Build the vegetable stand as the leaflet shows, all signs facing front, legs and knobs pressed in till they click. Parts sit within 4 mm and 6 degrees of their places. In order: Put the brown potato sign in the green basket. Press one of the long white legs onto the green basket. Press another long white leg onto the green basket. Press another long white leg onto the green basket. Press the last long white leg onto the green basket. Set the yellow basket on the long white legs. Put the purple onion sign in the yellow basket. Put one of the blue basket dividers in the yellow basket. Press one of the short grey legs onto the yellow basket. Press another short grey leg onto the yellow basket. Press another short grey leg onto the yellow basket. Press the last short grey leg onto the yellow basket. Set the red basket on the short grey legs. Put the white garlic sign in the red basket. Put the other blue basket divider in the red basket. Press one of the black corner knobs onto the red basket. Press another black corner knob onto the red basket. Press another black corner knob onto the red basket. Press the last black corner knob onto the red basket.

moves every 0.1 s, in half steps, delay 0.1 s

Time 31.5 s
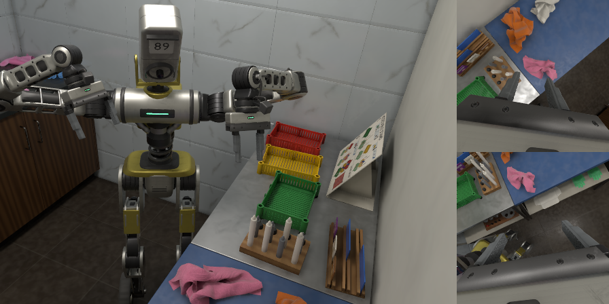C531 R419629484538587470438500422110e337619510 L530632461514592462406500465051e564603536

R452494467501534503500 L538536498509466504500
R450492466501534503500 L538532498509466504500
R450492466502534501500 L540534499511466505500
R452492467502534501500 L538534498508466506500
R452492467501536503500 L539534501508464506500
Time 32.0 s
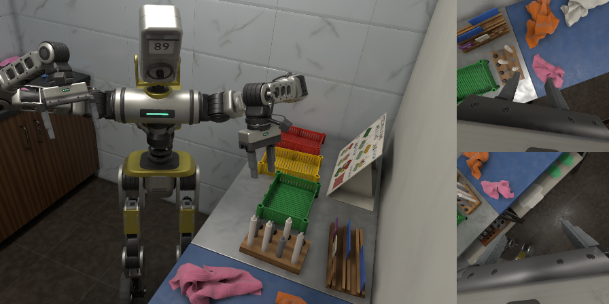C531 R405627474526588461416501446110e335620513 L540642460519595477423500436051e564605534

R451494468503536503500e496494509 L539532501507466508500
R451494468504534502500 L538534498507466508500
R451492468502534501500 L538532498506466507500
R451492468502534501500 L536532499506466507500e503508497
R451492468502534501500 L538532500505466509500e503508497
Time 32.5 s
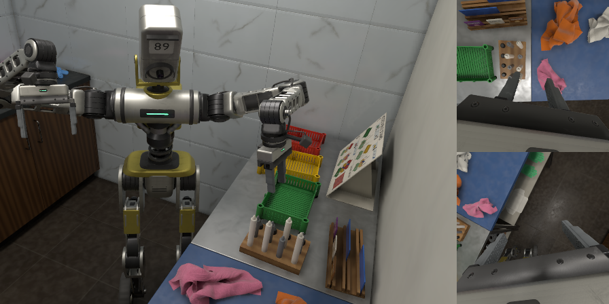C531 R391625465511590457403501477110e334619514 L551651460518598489448500414051e566609533

R451494468502534501500 L538532500505466509500
R450494470502534501500 L538532498504466511500
R453492474502532501500e504488502 L537530497504466511500
R472494485502520501500 L537532497502466510500
L537532497502466510500
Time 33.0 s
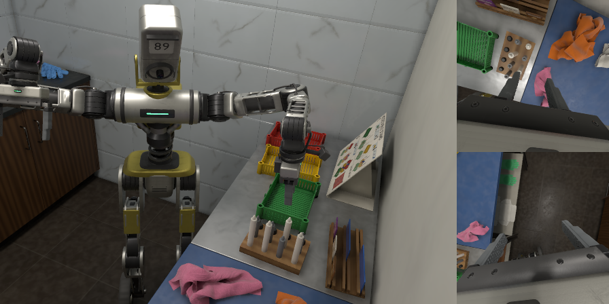C531 R379623458499591458400500505110e334618514 L561659460511599497476500403051e567612532

L538532498502466510500
L538530498500466509500
L537530497499466511500
L536530494499466511500
L537532495498466510500e503512497
